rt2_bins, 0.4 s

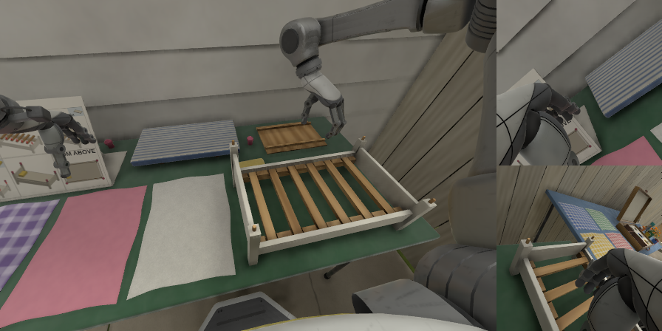R 539 -320 208, -1 0 -100, -83 -55 1, 73, tips 11 6 134, 25 96 136, 7 95 135, -11 97 132. L 538 330 211, 0 6 -100, -100 -5 0, 104, tips 9 10 133, 25 -112 135, 6 -113 135, -11 -113 131. Base. Head -12 46. Camera 134 -16 508, 68 -14 -72, -21 -98 0

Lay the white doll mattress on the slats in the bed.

0 147 142 130 128 127 186 0 127 118 127 128 138 127 128 139 128 128 138 128 156 115 115 136 126 136 0 128 128 128 128 128 128 128 128 128 128 128 128 128 128 128 128 128
